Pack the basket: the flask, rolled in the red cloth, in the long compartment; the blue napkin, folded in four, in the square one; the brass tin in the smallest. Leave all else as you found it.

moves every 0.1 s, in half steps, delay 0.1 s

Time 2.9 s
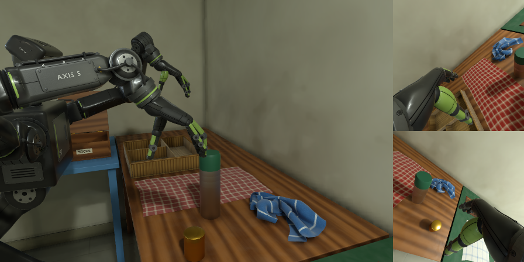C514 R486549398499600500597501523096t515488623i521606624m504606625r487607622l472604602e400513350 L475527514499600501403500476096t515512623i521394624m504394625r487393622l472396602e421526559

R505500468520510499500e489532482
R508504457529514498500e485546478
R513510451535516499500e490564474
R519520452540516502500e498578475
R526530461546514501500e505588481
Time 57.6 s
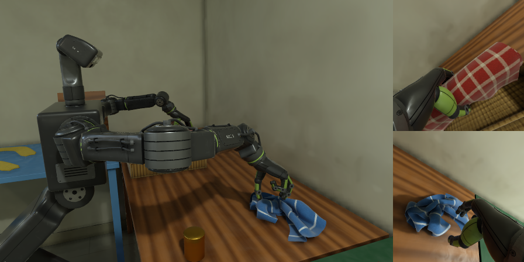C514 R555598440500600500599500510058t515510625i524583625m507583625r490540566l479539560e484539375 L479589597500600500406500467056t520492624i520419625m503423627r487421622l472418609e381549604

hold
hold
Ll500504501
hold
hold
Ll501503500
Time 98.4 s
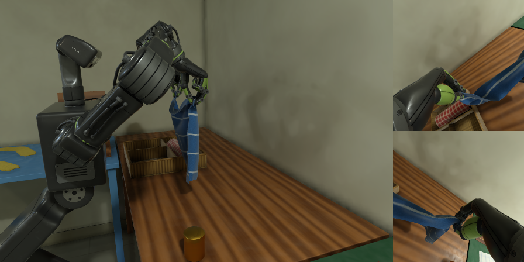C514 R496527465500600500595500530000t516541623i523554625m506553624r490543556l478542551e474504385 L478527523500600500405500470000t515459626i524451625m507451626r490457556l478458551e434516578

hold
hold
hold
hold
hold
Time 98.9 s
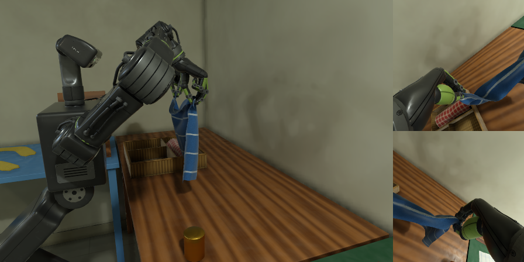C514 R496527465500600500595500530000t516541623i523554625m506553624r490543556l478542551e474504385 L478527523500600500405500470000t515459626i524451625m507451626r490457556l478458551e434516578

hold
hold
hold
hold
hold
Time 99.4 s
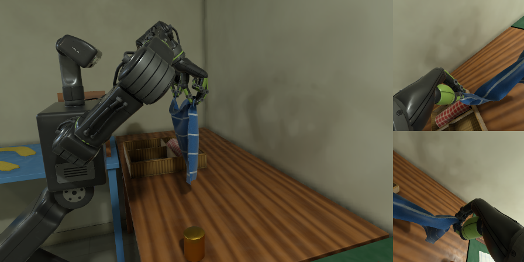C514 R496527465500600500595500530000t516541623i523554625m506553624r490543556l478542551e474504385 L478527523500600500405500470000t515459626i524451625m507451626r490457556l478458551e434516578

hold
hold
hold
hold
hold
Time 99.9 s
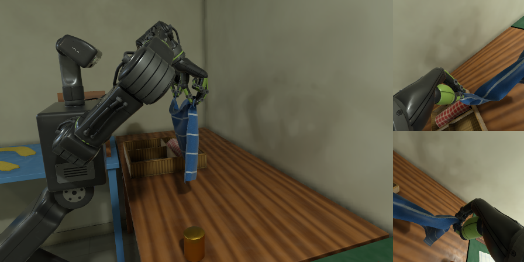C514 R496527465500600500595500530000t516541623i523554625m506553624r490543556l478542551e474504385 L478527523500600500405500470000t515459626i524451625m507451626r490457556l478458551e434516578

hold
hold
hold
hold
hold
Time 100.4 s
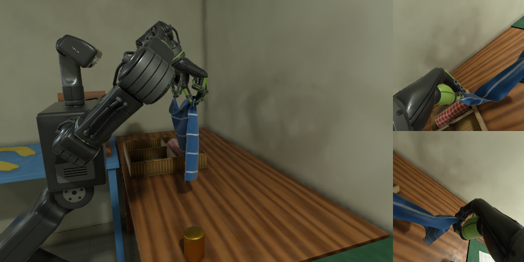C514 R496527465500600500595500530000t516541623i523554625m506553624r490543556l478542551e474504385 L478527523500600500405500470000t515459626i524451625m507451626r490457556l478458551e434516578

hold
hold
hold
hold
hold
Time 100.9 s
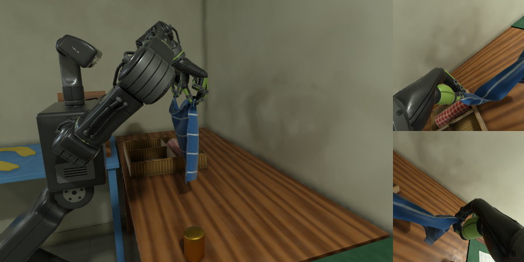C514 R496527465500600500595500530000t516541623i523554625m506553624r490543556l478542551e474504385 L478527523500600500405500470000t515459626i524451625m507451626r490457556l478458551e434516578

hold
R505532495 L502514509e489504514
R516566491 L508532518e478506524
R527576492500496500500 L517540522e476508525
R531570497500494500500 L528540521e477506521
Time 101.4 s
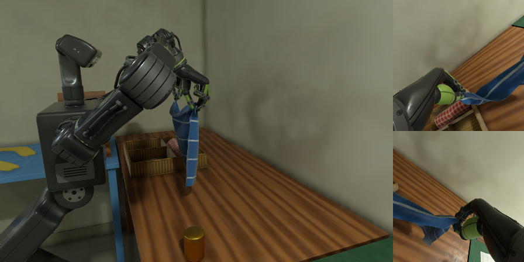C514 R498534464500600500595500530000t516541623i523554625m506553624r490543556l478542551e475507382 L479531525500600500405500470000t515459626i524451625m507451626r490457556l478458551e432517581

R540560503500490500500 L538540521e480502516
R548550507500486500500 L548540521e491508510
R555542513500482500500 L559540522e507518504
R558540517500480498500 L565542521
R559540518500482498500 L565544519
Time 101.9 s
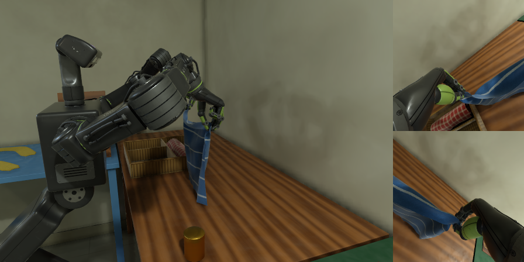C514 R511550466499600500591501541000t516541623i523554625m506553624r490543556l478542551e480517380 L491542531500600500405500470000t515459626i524451625m507451626r490457556l478458551e429520584

R558542517500484498500 L563546519
R554542517500488498500 L561550518
R550546516500490498500 L558554517
R546550515 L554558517
R544554512e516520518 L552560516
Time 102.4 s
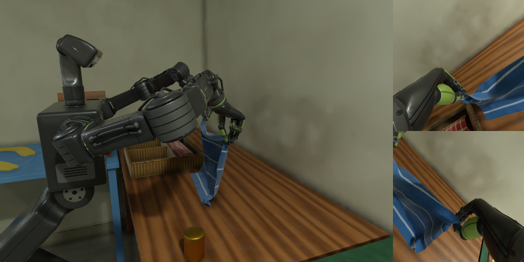C514 R528564471500600500584500554000t516541623i523554625m506553624r490543556l478542551e487526385 L510558537500600500405500470000t515459626i524451625m507451626r490457556l478458551e436530583

R544556512 L552560516
R542556514 L552562516
R542556514 L552562514
R542554514 L550562516
R542554512 L550560516
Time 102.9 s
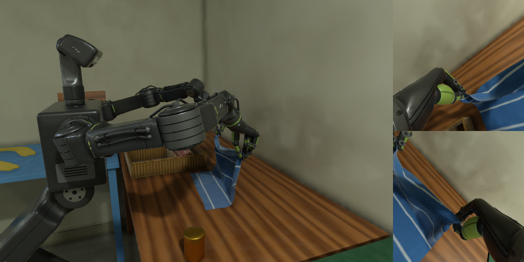C514 R539579475500600500584500554000t516541623i523554625m506553624r490543556l478542551e490532390 L524574541499600500405500470000t515459626i524451625m507451626r490457556l478458551e440538580

R542554512 L550560516501500496500
R542552514500502500500e515524532 L550558516501500494500
R542548514500504500500e514518536 L550556516502500492500
R542546514500506498500 L550554514503500488500
R542544512500506498500 L550552516503498486500
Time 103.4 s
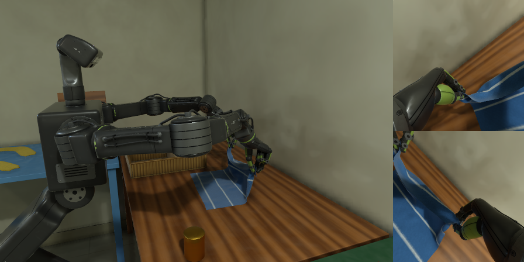C514 R551594479499600500585501553000t516541623i523554625m506553624r490543556l478542551e494538398 L538591546502600501405503470000t515459626i524451625m507451626r490457556l478458551e446547575

R542544512500508498500 L550550516503498486500
R542542514500508498500 L550550514504500484500
R540542513500506500500 L548550515504500484500
R540542513500506498500 L548550515504500484500
R542544512500508498500 L550550514504500484500
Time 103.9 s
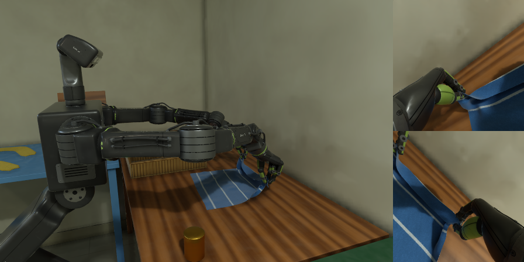C514 R564608483499600500588501547000t516541623i523554625m506553624r490543556l478542551e498548411 L554607551515599505406516470000t515459626i524452625m507451626r490457556l478458551e452558566

R539540511500508498500 L546546513503500486500
R523524507 L527528508
L508506502501498496500
hold
L496496499500500498500
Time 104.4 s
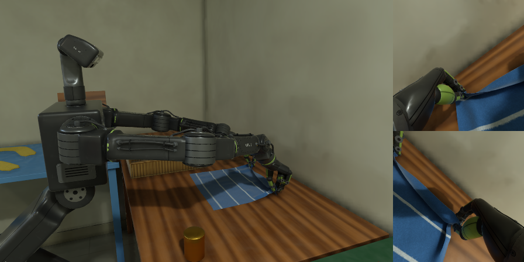C514 R571615485500600500590500543000t516541623i523554625m506553624r490543556l478542551e498552418 L563615553522597507407523471000t515459626i524452625m507451626r490457556l478458551e455563560

Le500496498
hold
hold
hold
Lt501487496i498505498m499506497r499500500
Rt499497500i501504500m500505500r500499502l500499501 Lt500497499i500496501m500497500r499501502l500501501
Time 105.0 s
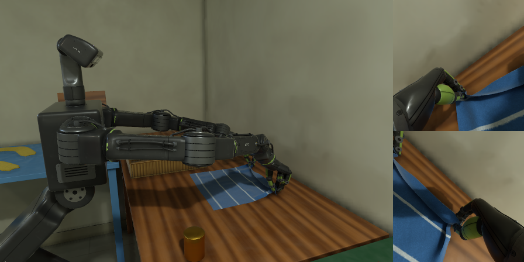C514 R571615485500600500590500543000t516541623i523554625m506553624r490543556l478542551e498552418 L563615553523597508407524471000t515459626i524452625m507451626r490457556l478458551e455562560

Rt499482502i501519502m500520502r500498506l501498505 Lt500516500i503477503m500479501r500501504l501503503
Rt499471502i500524501m500523501r500497506 Lt500528499i500467500m500466500r500503507l501502507
Rt500474501i500521500m500523501r500499507l501499507 Lt500528499i499470499m500473499r500502507
Ri500513499 Li498484497m500485498l500500504
Rm500507500r500501503l500499502 Li499493498
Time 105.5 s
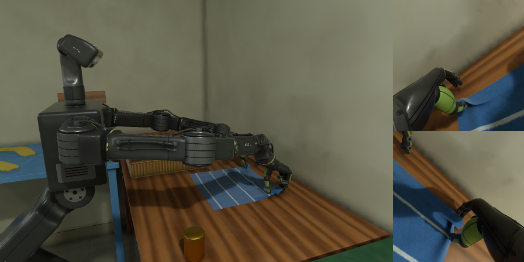C514 R571615485500600500590500543051t515513625i524579626m506579626r490540564l479539558e498552418 L563615553523597507407524471050t515485625i524420626m507420626r490460564l479461558e455562560

Rl500500501 Lr500500502l500500501
Rr500500501
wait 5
R496492499 L496492499
R496466499 L494466499
R492438498 L490438498
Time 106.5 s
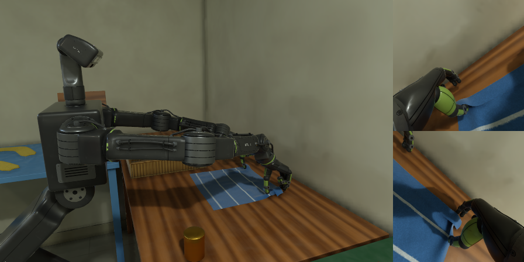C514 R571614485500600500590500543059t515510624i524583625m506583626r490540566l479539560e498551418 L562614553523597508407524471058t515489625i524416625m507417625r490460566l478461559e454561561

R480436497 L475434492499502504500
R466452496500502500500e497462477 L456452488498504510500
R454472494 L438470484497504512500e480476541
R445484491500504502500 L425484479496506516500e471482545
R437494489500504502500 L416492474494506517500e469486544
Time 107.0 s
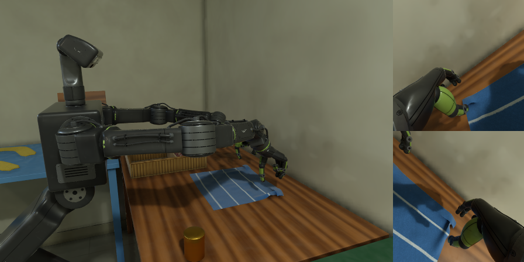C514 R564602484501600500591499542059t515510624i524583625m506584626r490540566l479539560e497542409 L552602550517598505405518473058t515489625i524416625m507417625r490460566l478461559e448554572

R433500489500504500500 L410500471494506519500e468492540
R430502490500504500500 L406502470495508519500e471492534
R436500491e493500470 L414502474496508518500e474494531
R461502493500502502500 L444504485497504512500
R486498497
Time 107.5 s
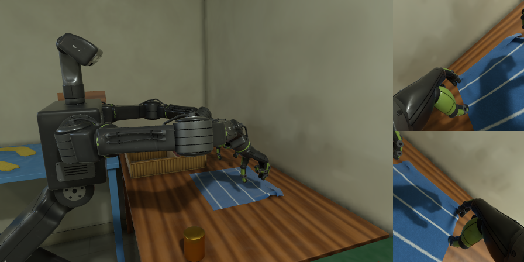C514 R548602481501600500592499539059t515510624i524583625m506584626r490540566l479539560e495540401 L530602543503600501403503478058t515489625i524416625m507417625r490460566l478461559e441552580

R498496501
hold
L496498499500500502500
L496498499
R498512500 L499512498
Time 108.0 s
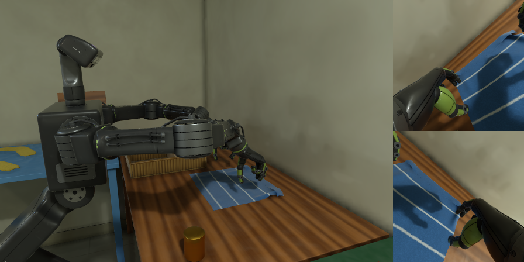C514 R546602481500600500592500538059t515510624i524583625m506584626r490540566l479539560e495540400 L528602542500600500402500478058t515489625i524416625m507417625r490460566l478461559e441552581

R502538500 L500540498
R503554503 L502556499
R501552502 L502554499
R500546500 L500546498
R498540500500500498500 L498538500500500498500
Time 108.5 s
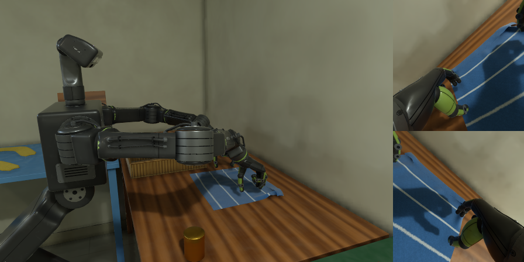C514 R547612481500600500592500538059t515510624i524583625m506584626r490540566l479539560e496545401 L528613541500600500402500478058t515489625i524416625m507417625r490460566l478461559e441557580

R498526500 L498526500
R498510500 Le503502497
hold
L498504500
hold
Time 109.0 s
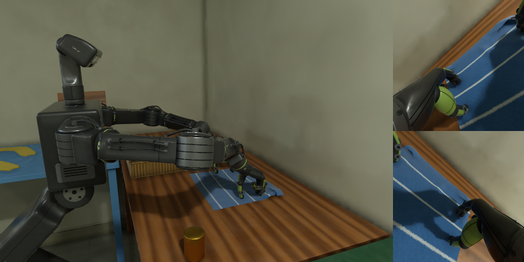C514 R547618481501600500592499538059t515510624i524583625m506583625r490540566l479539560e496549402 L529618541500600500402500478058t514490625i524416625m507417625r490460566l478461559e441560579

Rt500506500i500495500m500495500 L496504501t501495500i500506500m500505500
R494502499 L494504501
R493502496i500495500m500495500 L492504500m500505500
R493502496t500505500i500495500m500495500 L492504500t501495500i500505500m500505500
R493502496t500504500i500495500m500495500 L492502500m500505500
R493502496t500504500i500495500m500495500 L492502498t500496500i500504500m500505500
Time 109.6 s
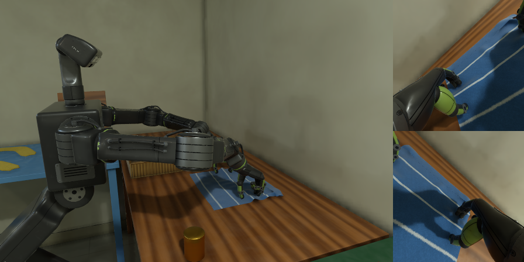C514 R546618481501600500592499538048t515514624i524577625m506578625r490540566l479539560e496549402 L528618541500600500402500478048t515486624i524423625m507423625r490460566l478461559e441560580

R493502496t500504500i500495500m500495500e500494498 L492502498t500496500i500504500m500505500
R493502496t500504500i500495500m500495500 L490502498t500496500i500504500m500505500
R491502496t500504500i500495500m500495500 L490502500t501496500i500504500m500505500
R491502496t500504500i500495500m500495500 L492502500t501496500i500504500m500505500
R493502496t500504500i500495500m500495500 L492502500t500496500i500504500m500505500
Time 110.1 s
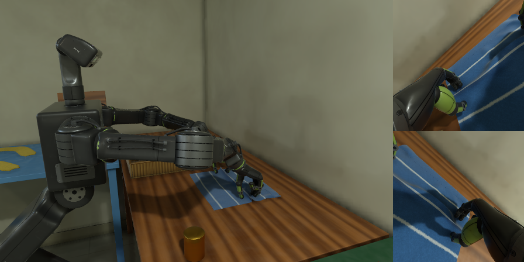C514 R545618480500600500592499538034t515520624i524569625m506570625r490540566l479539560e496548401 L526618541500600500402500478035t515480624i523430625m507431625r490460566l478461559e440560581

R493502496t500504500i500494500m500495500 L490502498t500496500i500504500m500505500
R493502496t500504500i500494500m500495500 L492502498t500496500i500504500m500505500
Rt500504500i500494500m500495500 Lt500496500i500504500m500505500
Rt500504500i500494500m500495500 L496500501t501496500i500504500m500505500
R497500497t500504500i500494500m500495500 Lt501495500i500504500m500505500
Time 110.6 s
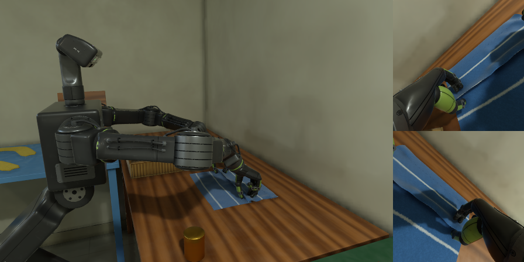C514 R543618480501600500592499538020t515526624i524560626m506561625r490540566l479539560e496548400 L525618540500600500402500478022t514474624i523437625m507439625r490460566l478461559e439560581

Rt500505500i500494500m500495500 Lt500495500i500504500m500505500
R496500499t500505500i500494500m500494500 Lt500495500i500504500m500505500
Rt500505500i499493499m500494500 L496500499t500495500i500504500m500505500
R496500499t500505500i499493499m500494500 Lt500494500i500504500m500505500
Rt500505500m500494500 Lt500494500i500505500m500506500
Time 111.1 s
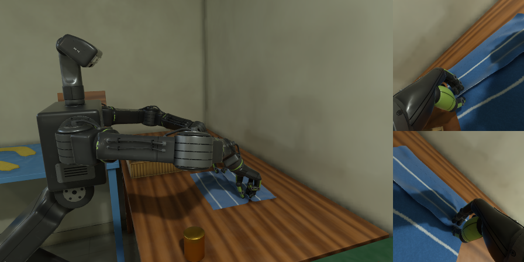C514 R543618480501600500592499538005t515532624i524551626m506553626r490540566l479539560e495548399 L524618540500600500402500478010t515469625i524443625m507446626r490460566l478461559e439560581

Rt500506500m500495500 L498500501t500493500i500505500m499506500
Rt500507500 Lt500493500i500505500m499505500
Rt500508499 Lt500491499i500506499
Rt500508498i500498499m499496498 Lt500496499i500506499m500502499
Rt501512496i499495498m499494497r500500498l500500498 Lt501490497i499503499m500505497
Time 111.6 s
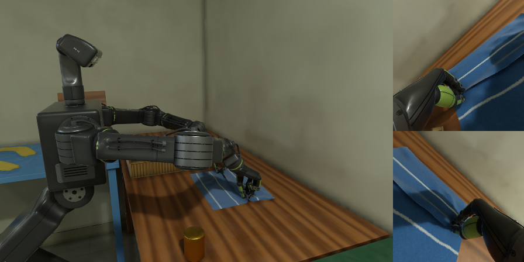C514 R543617480501600500592499538000t515535626i524548625m507549626r490540566l479539560e495548399 L524618540501600500402501478001t514465626i524449626m506450627r490460566l478461559e439560581

R496496499t501516495i498494498m499492496r500500497 L496498499t501486496i498504499m500507497r500499498l501500499
R497482497r500500497l501500497 L496482499t502481495i498505498m499509496r500500497l501500497
R499466498r500500497 L496466499r500500497
R498456500r500500497l501501498 L498456500t502482494r500500497l501500497
R498458500r500500497l500500498 L498460500i498506497r500500497e501476502
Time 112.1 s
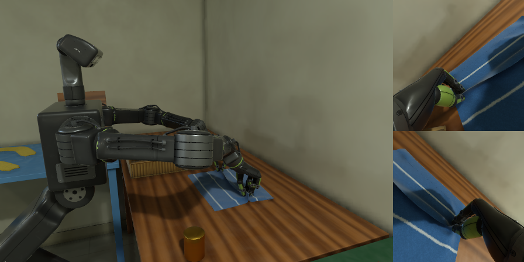C514 R543613479500600500592500538000t515536625i524547625m506548626r490540562l479539556e495545398 L524613540500600500402500478000t515464626i524449626m507450627r490460563l479461557e439558582

R498476500r500500497l500500498 L498476500r500500497l500500498
R498492501l500500498 Lr500500497l500500498
Rr500501497l500501498 Ll500500498
Rl500501498 Lr500499497l500499498
Rl500501498 Ll500499498
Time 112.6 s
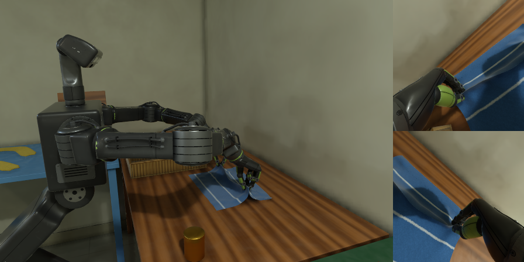C514 R543609479500600500592500538000t515536625i524547625m506548626r491540558l479540553e495544398 L524609540500600500402500478000t515464626i524449625m507450627r490460559l479461554e439555582

Rr499501499
R498496500l500501499 L498496501r500499499l500499499
R500476500r499501499 L500474502
R502442500r500502499e497470497 L502440500r500499499l500499499
R510422502e497460503 L510420502r500499499
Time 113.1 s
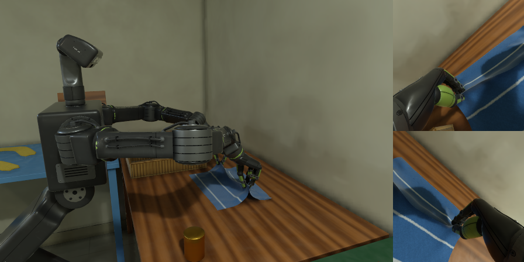C514 R543606480500600500592500538000t515536625i524547625m506548626r490542556l478542551e495543398 L524606541500600500402500478000t515464626i524449625m507450627r490459557l478459551e439555582

R519422505500502500500e499466512 L519420505500498500500r499498499
R531428509500504502500e502470525 L531426507500496500500
R544430512500506500500 L543430510500494500500
R550430514500506500500 L549434511500494500500
R552434514500506500500 L551434512500494500500
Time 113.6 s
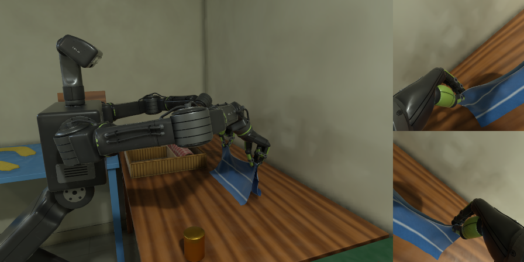C514 R553584482500600500594500535000t515536625i524547625m506548626r490543556l478542551e495533404 L534584543500600500403500474000t515464626i524449625m507450627r490457556l478458551e445544577

R552432514500508500500 L551434512500494500500
R552434514500508498500 L553434512500494500500
R539450511 L539450509500494500500
hold
R500494500 L500494502
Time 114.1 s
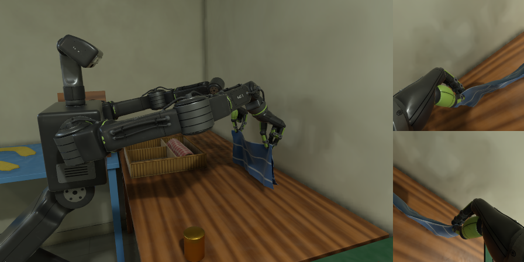C514 R565571486500600500595500531000t515536625i524547625m506548626r490543556l478542551e496529415 L546571546499600499405499470000t515464626i524449625m507450627r490457556l478458551e452537566

hold
L496498501500500498500
hold
hold
hold
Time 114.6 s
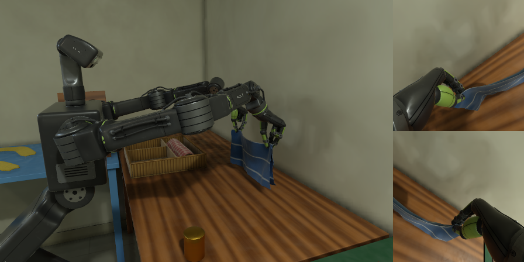C514 R565571486500600500595500530000t515536625i524547625m506548626r490543556l478542551e496529415 L545571546500600500405500470000t515464626i524449625m507450627r490457556l478458551e451537566

hold
hold
hold
L498498500
hold
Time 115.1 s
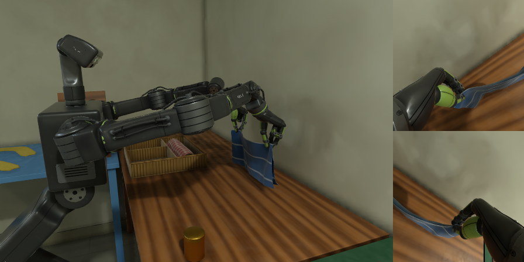C514 R565571486500600500595500530000t515536625i524547625m506548626r490543556l478542551e496529415 L545571546500600500405500470000t515464626i524449625m507450627r490457556l478458551e451537566

hold
hold
hold
R481528494 L481528494e490508516
R463560489e500516465 L461558489e482524535
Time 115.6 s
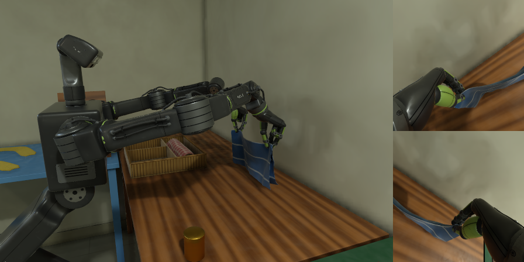C514 R564571486500600500595499530000t515536625i524547625m506548626r490543556l478542551e496529415 L545571546500600500405500470000t515464626i524449625m507450627r490457556l478458551e452537566

R448566486 L448566486
R438554484 L438554484
R429548479 L428546481
R423540478500500502500 L425540479
R423538476e491506461 L425538477
